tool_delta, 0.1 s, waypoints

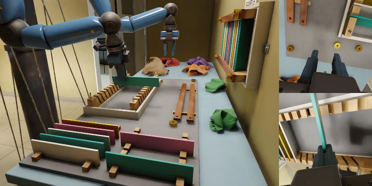R -75 185 750, 11 93 35, -26 36 -90, 5. L 166 134 1063, 0 100 0, -96 0 28, 32. Base. Camera 328, -1 32 95, 100 3 0

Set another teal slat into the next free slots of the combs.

R449420540517500500495 L501500501500500500501 B500500500
